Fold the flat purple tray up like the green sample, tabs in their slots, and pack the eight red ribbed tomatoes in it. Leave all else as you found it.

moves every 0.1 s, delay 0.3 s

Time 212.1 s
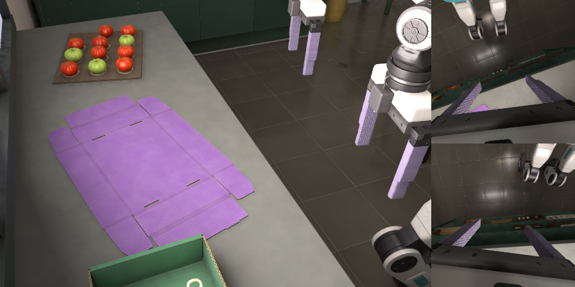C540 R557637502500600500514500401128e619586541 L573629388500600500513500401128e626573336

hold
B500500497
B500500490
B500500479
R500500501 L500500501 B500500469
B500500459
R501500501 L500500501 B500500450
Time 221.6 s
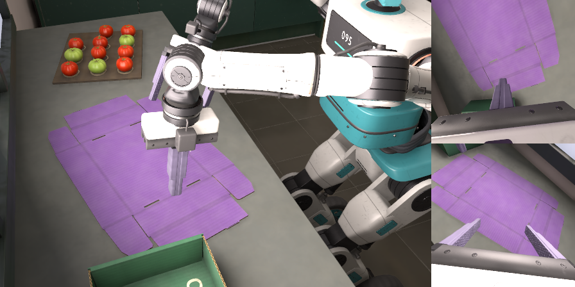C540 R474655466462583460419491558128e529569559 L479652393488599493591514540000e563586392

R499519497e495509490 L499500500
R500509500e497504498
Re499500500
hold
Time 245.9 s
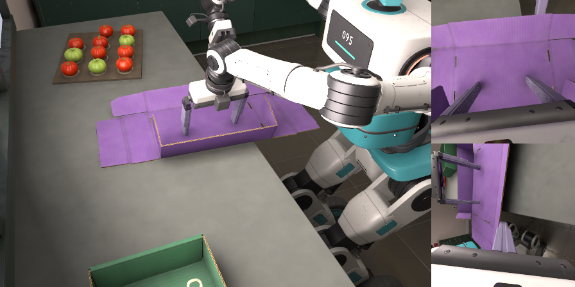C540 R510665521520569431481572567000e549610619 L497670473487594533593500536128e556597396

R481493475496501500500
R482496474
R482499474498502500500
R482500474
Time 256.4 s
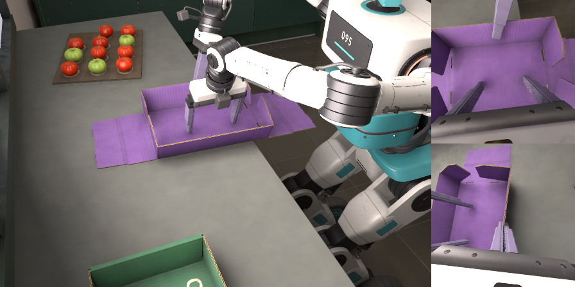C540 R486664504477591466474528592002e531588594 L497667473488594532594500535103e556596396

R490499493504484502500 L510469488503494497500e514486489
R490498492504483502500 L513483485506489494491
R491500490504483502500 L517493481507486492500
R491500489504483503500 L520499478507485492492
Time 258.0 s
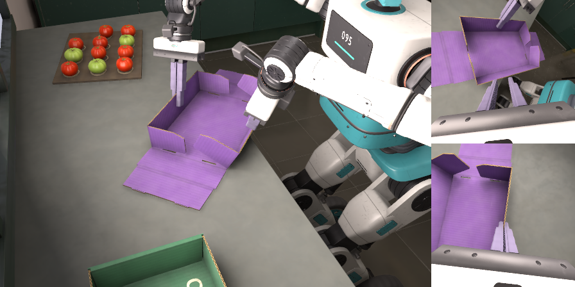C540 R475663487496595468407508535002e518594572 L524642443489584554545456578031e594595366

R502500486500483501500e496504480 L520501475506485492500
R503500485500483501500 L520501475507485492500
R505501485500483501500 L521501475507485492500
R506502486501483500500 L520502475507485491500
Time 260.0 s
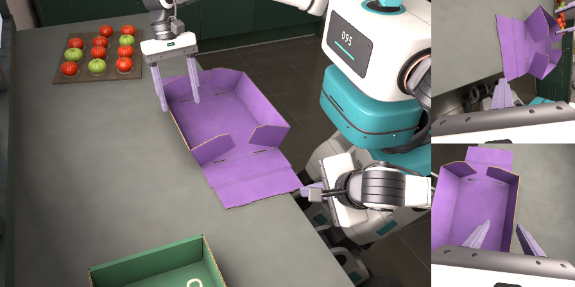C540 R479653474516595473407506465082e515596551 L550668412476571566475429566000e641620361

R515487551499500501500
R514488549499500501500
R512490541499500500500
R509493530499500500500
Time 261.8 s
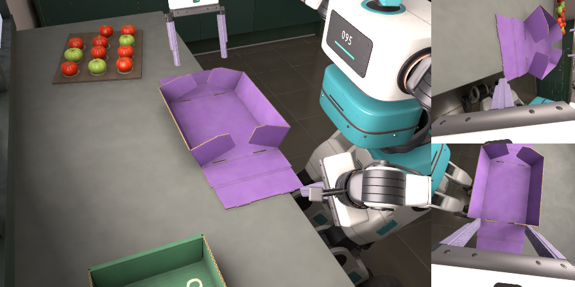C540 R491643514512594468406500465128e528595594 L550668412476571566475430567000e642620362

R498512497500500500460 L499504497
R498508499500500500461 L499503498
R500508499500499500468
R502509494500500500500
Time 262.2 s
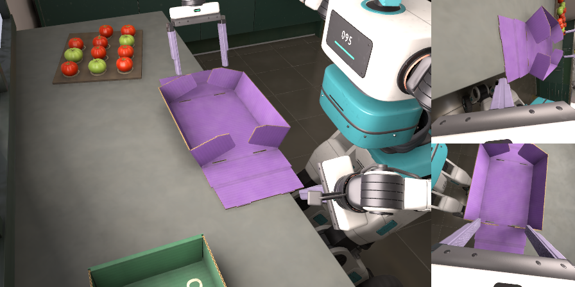C540 R491650511512594468407500464114e527597593 L550669410476571566475429566000e641620361

R504509489500501500486
R506512484e496498492
R506511484501501500500
R504513490
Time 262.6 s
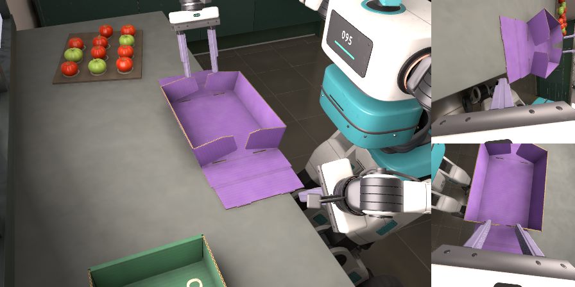C540 R491652510512594467407499464070e526598593 L549670410476571566475429566000e641620361

R501514497
R500515502
R499515502
R499515502
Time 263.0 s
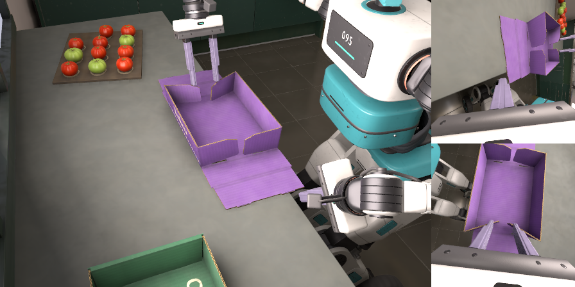C540 R494655504511594467406499465056e525597590 L549670410476571566475429566000e641620361

hold
R498513503
hold
hold
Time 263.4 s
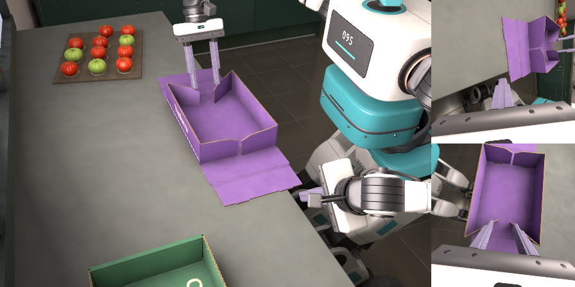C540 R494657503512593467406500465056e524598590 L550670410475571566475429566000e641620361

hold
hold
L498500500
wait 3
L494508511
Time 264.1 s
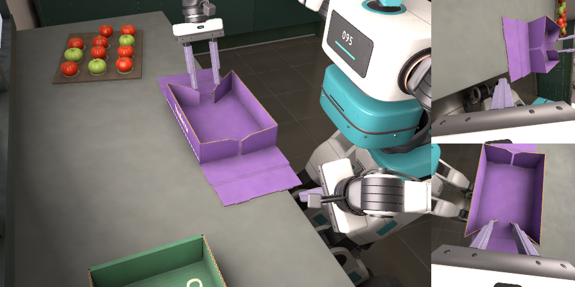C540 R494657503513593467406501465056e524598590 L549670410475571566475429566000e641620361

L490515522
L491517522
L493512517
L495494510
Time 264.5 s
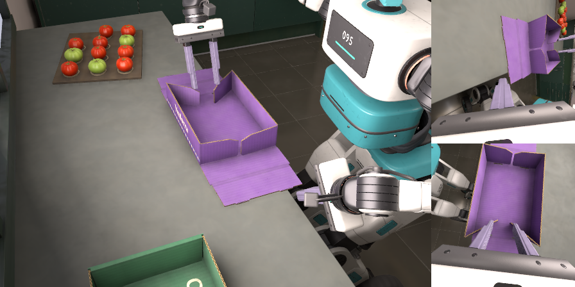C540 R494657503513593467406500465056e524598590 L548672413476571566475430567000e639620361

L497474505
L497463507502500501500
L495462511504500502500
L493461518506500502500
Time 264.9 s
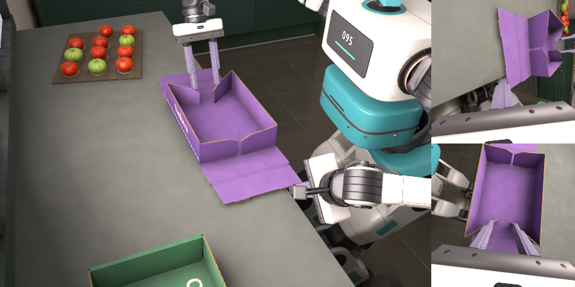C540 R494657503513593467406501465056e524598590 L546673419476571566475430567000e635618360

L490461523507500502515
L489467527507500502500
L488475529507500503540
L489486529506500502540e486492499
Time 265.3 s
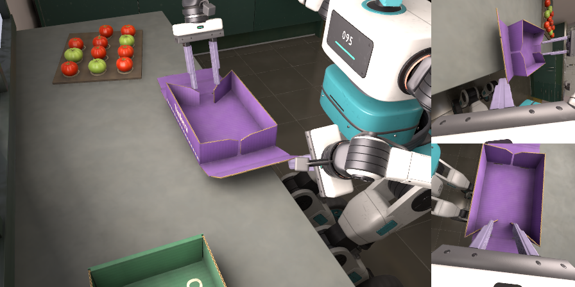C540 R494657503513593467406501465056e524598590 L544656425474566570477425562000e634617360

Re501501502 L489496528505500501540e485490499
L489503527503500501540
L489507527502500501532
L489506525505500502500
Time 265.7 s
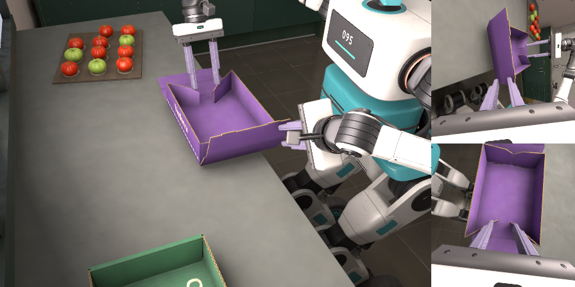C540 R494657503513593467406501465056e524598590 L539647437472559576479419555036e628614359

L491504522509500503500
L492502520511500504500
L492502520510500504503
L493503514502500501500
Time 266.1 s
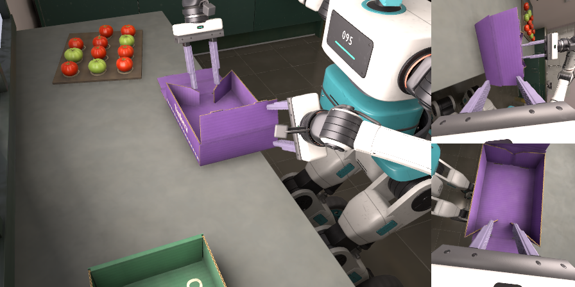C540 R494657503513593467406501465056e524598590 L535649448470553579481415550076e621611359

L496504508493500497500
L497505505488500496500
L497506505487500495500
L497507504487500495500
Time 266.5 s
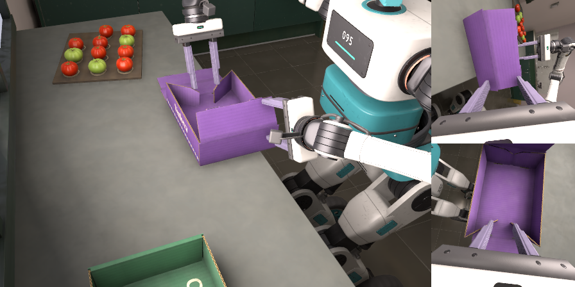C540 R494657503513593467406501465056e524598590 L532650455469545583484411542078e617612358

L498508503488500495500e482477506
L498509502488500495500e481476508
L498510502488501495494
L498510501487501495500
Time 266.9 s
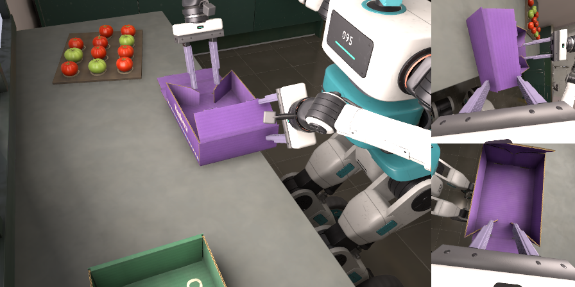C540 R494657504513593467406501465056e524598590 L532652457472561574478421557079e610605360

L499509501486500495500
L499509500486500495500
L499509500486500494486
L499509499484500494500
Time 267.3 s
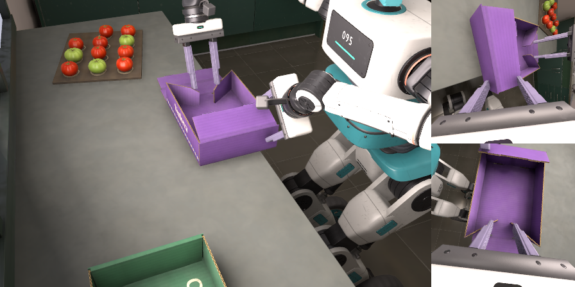C540 R494657504513593467406501465056e524598590 L531655458477575562474434570075e601596364

L498507500483500494500
L498509500483500493500
L499510499483500493491
L499510497485500495500
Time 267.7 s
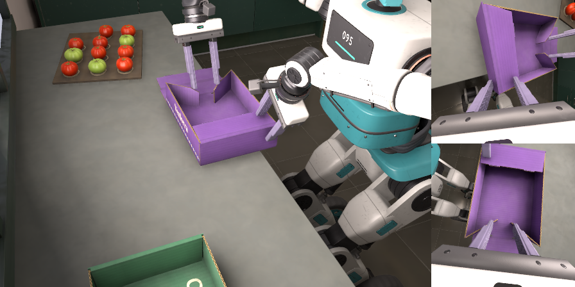C540 R494657504513594467406501465056e524598590 L531658458483588544469453583059e592585371

L500511496488500496494
R499514501 L500515496489500496500
R499515501 L500518496490500496495
R499516502 L500517496490500496500
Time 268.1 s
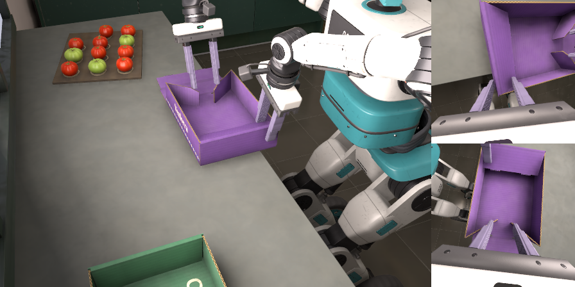C540 R494657504513594467406501465056e524598590 L532661457491597522466476591046e581575383

L499517497491500496500
R499517502 L499513497491500497500e487495521
R499518501 L499509496493500498489e491494518
L500505495496500499500e496497508
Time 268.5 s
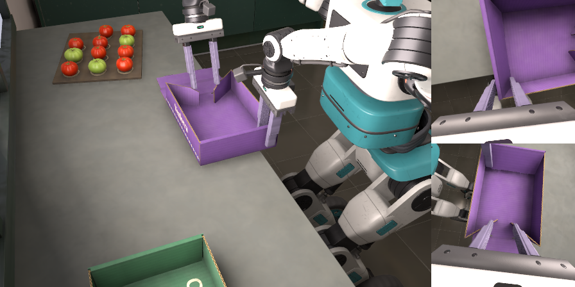C540 R494657504513593467406500465056e524598590 L532667456497600508465491593040e574572392

L500503494499500499490
R499518502502500501497 L501502492
R499518502502501501508 L501500492499500500494
L501499491
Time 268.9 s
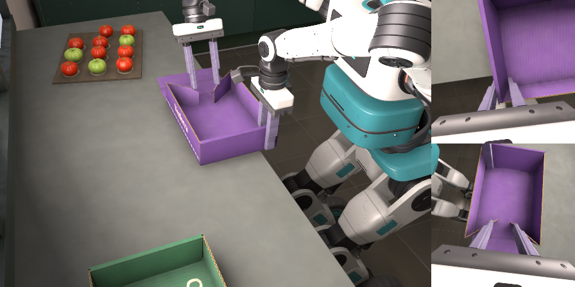C540 R494657504513593467406500465057e524598590 L533669454500600500465500594022e570570398

R499518502502500502500 L502498491499500499493
L501498495499500499486
hold
L500498498
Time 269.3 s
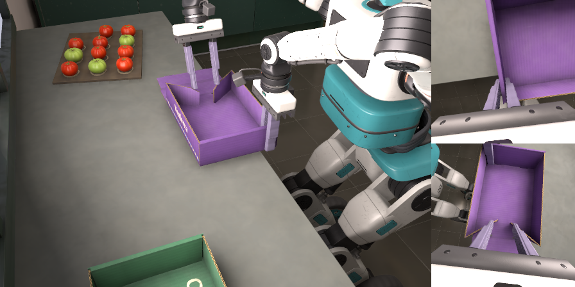C540 R494657503513593466406501466054e524598590 L533669452499600501465499594009e572570396

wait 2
R498505504502500502493 L500500499
R498493502502500502481 L499501500
R501481488501500502500
R506472471498500501467
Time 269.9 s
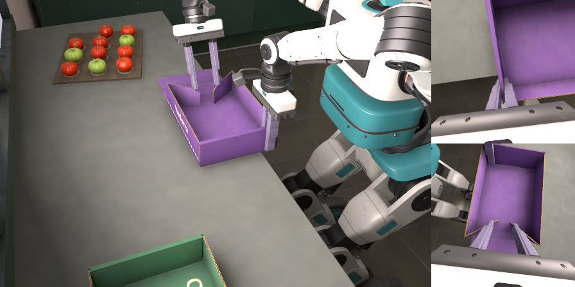C540 R494657503513593466406501465054e524598590 L533669451499600500465500594009e572570396

R510480456497500500500
R512493449496500499464
R513500445495500498500e489495465
R512500444495500498500
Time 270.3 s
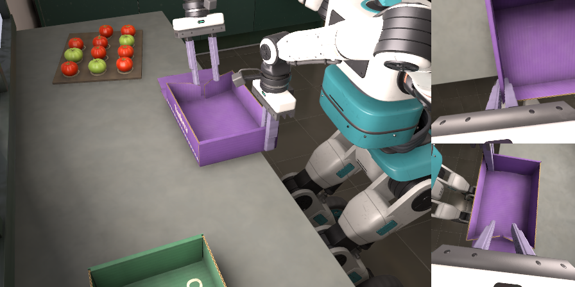C540 R495650498513593466406500465036e523595586 L533669451499600500465500594009e572570396

R512499444495500499500
R513500445495500499500
R513502446496500499500
R513505448496500499500
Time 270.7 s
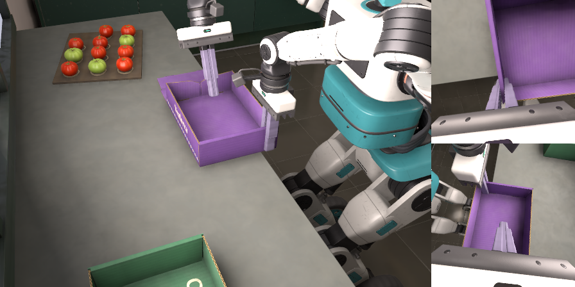C540 R501648471516590460406501465000e517593566 L533669451500600500465500594009e572570396

R511508458
R509510471
R505511486
R501512496e499503498
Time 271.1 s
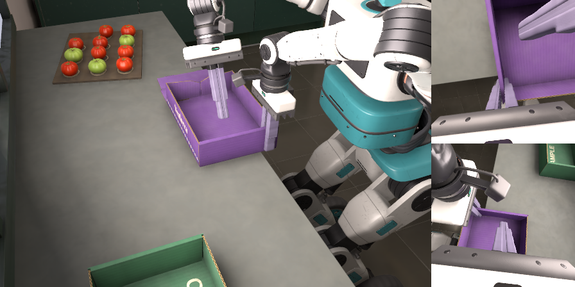C540 R507649451517588456406501465000e516594553 L533669451499600500465500594009e572570396

R500513500e499502502
R499516501
R499522501
R499527501
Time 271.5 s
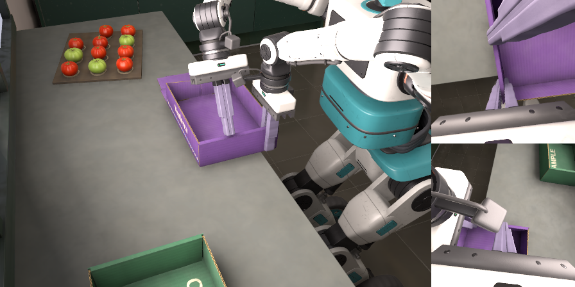C540 R509653443517588455406500465000e516596546 L533669451499600500465500594009e572570396

R499528502
hold
hold
L498501499
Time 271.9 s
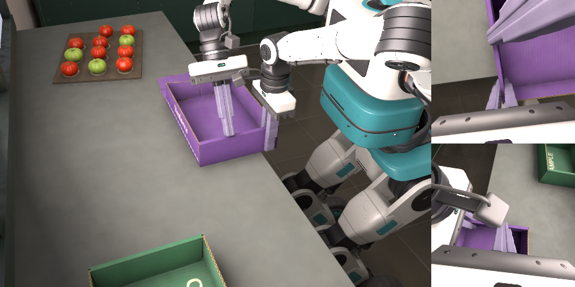C540 R509653443517586452406499465000e515596548 L533669451499600500465500594009e572570395

hold
hold
hold
R499530501 L498501499500500500510
R499532501 L498501499500500500506
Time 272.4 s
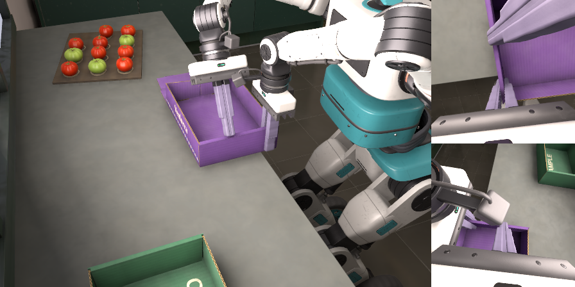C540 R509653443517585451406499465000e515597548 L533669451499600500465500594009e572571396

R499533502
R499533502
hold
hold
hold
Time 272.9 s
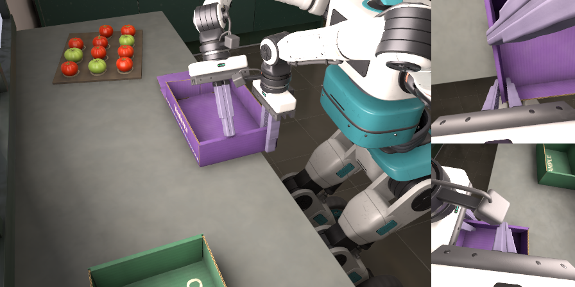C540 R509653442517585450406499465000e515597548 L533669452499600500465500594019e572571395

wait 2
L498502498
L498503497
L497503497
hold
L497502498500500499500
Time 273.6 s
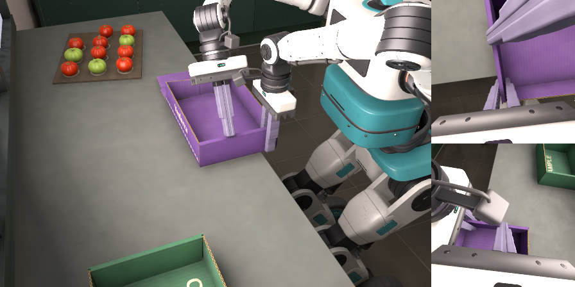C540 R509653442517585450406499465000e515597549 L533669451499600500465500594015e572570396

L498502499
L498502499500500499492
hold
hold
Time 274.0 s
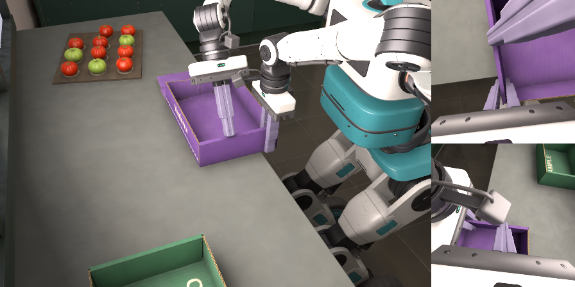C540 R509653442517585450406499465000e515597549 L533670451500600499465500594015e572571395

hold
hold
hold
hold
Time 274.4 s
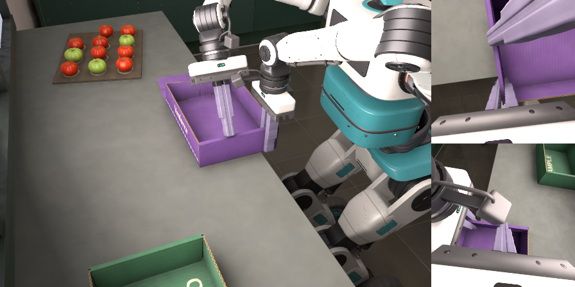C540 R509653442517585450406499465000e515597549 L533670451500600500465500594009e572571395

hold
L499501499500500499504
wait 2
L498502499
hold
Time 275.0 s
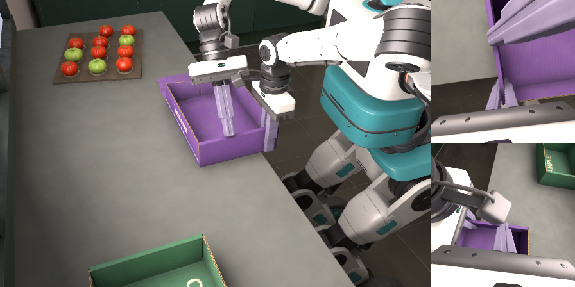C540 R509653442517585450406499465000e515597549 L533670451500600500465500594010e572571395

L498502498500500500497
hold
hold
hold
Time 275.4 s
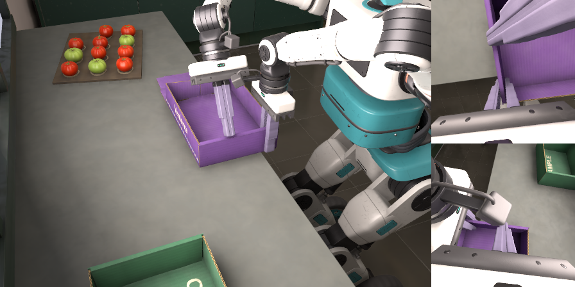C540 R509653442517585450406498465000e515597549 L533670451500600500465500594013e572571395

hold
hold
hold
R499534504 L498502499500500499497
R498534505
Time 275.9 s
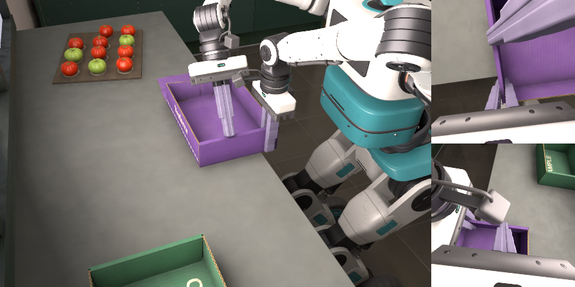C540 R509653442517585450406498465000e515597549 L533670451499600500465500594011e572571395

hold
hold
hold
hold
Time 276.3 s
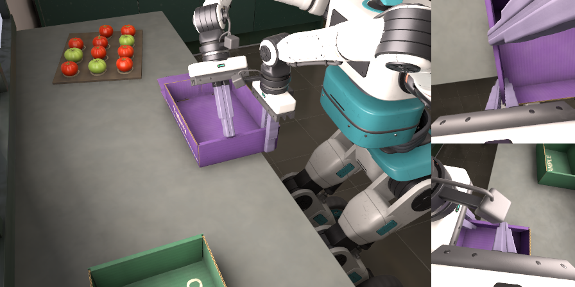C540 R509654442517585450406499465000e515597549 L533670451500600500465500594010e572571395

hold
hold
hold
hold
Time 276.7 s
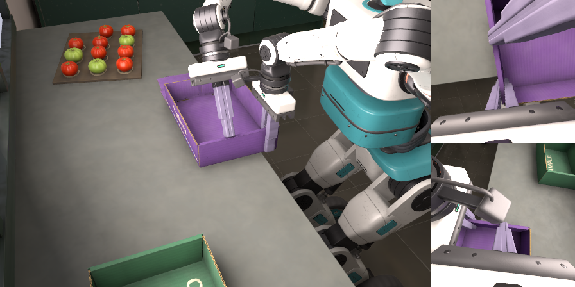C540 R509654442517585450406499465000e515598549 L533670451500600500465500594009e572571395

hold
R499519503505500500500 L498501499500500500517
R499506504504501500500
R498489511502503498500
R498475521500506495500
R497476536500511492500 L500500500
R495491550502515489500e505495547 L500499500500500500503
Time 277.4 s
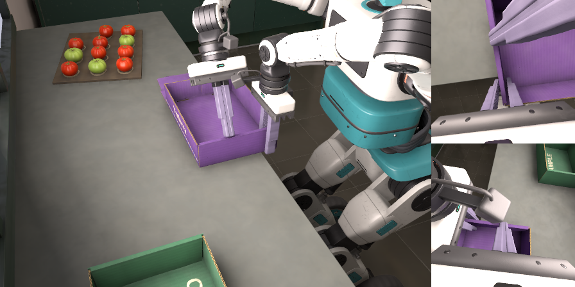C540 R509654443518586451406500466000e515597549 L533670451500600500465500594026e572571395

R493498555502516487500e508500551 L501489501
R494499555502517486500e510504548 L502476502500500500511
R495499555503517486500e513506546 L501463501
R494499556503516486500e516506544 L498456501500502500512
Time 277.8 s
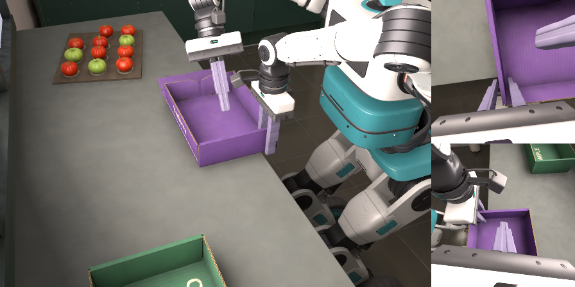C540 R507646460520583448402513484000e516594564 L532669451500600500465500594029e572570395

R494499555503516486500e519506542 L490466507501512502500
R494499555503516486500 L481481514502524505512
R493500555503516486500 L475494517503531506500
R493500555503516486500 L472500519504533507511
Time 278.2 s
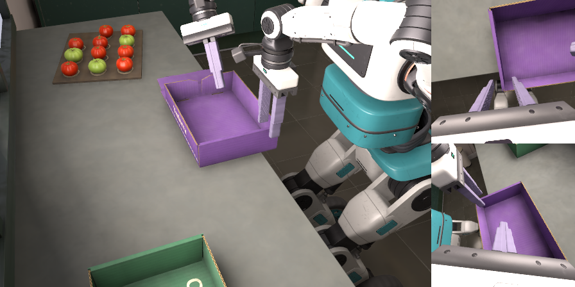C540 R504645485523580445406534510000e522597586 L532652452499600500468499595052e578566395

R493503554502516486500 L472503520504533508500
R492507553502515487500 L472502521504534508512
R491512553503514488500e521509522 L473501521504534508500e484515503
R491515552503514488500e520508519 L473501520504534508512
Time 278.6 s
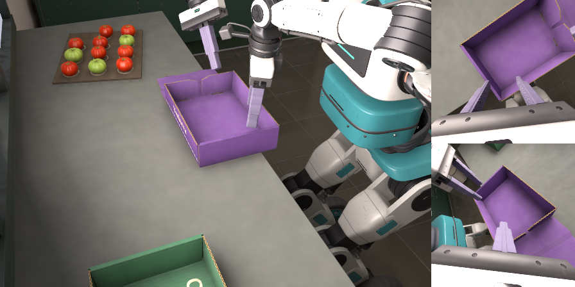C540 R501644509526577442421551533000e532601602 L521650459491599508514494599075e573570395

R491515552503515488500e518509516 L473501520504534509500
R491516552503515488500 L474502520504534509500
R491516552502514488500 L476504520504534508500
R491517551502514488500 L478509518503532508500
